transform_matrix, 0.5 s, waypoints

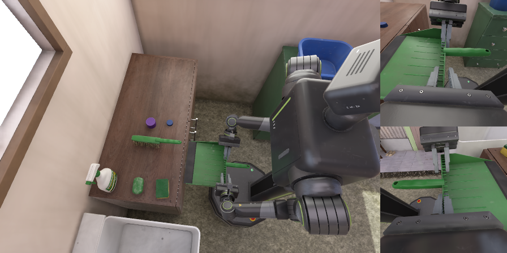R 245 -63 895, 3 79 -62, 100 0 4, 3. L 246 41 893, 2 -85 -53, -100 0 -5, 23. Camera 423 306 2028, 3 -43 -90, -99 -11 2
right matrix: -0.033 0.999 0.029 0.245 0.617 -0.002 0.787 -0.063 0.787 0.044 -0.616 0.895; gripper: 0.003
left matrix: -0.041 -0.999 0.022 0.246 -0.530 0.003 -0.848 0.041 0.847 -0.046 -0.529 0.893; gripper: 0.023

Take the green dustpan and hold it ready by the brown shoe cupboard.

right matrix: -0.029 0.999 0.026 0.245 0.617 -0.003 0.787 -0.063 0.787 0.039 -0.616 0.895; gripper: 0.036
left matrix: -0.037 -0.999 0.029 0.246 -0.530 -0.005 -0.848 0.041 0.847 -0.047 -0.529 0.893; gripper: 0.000
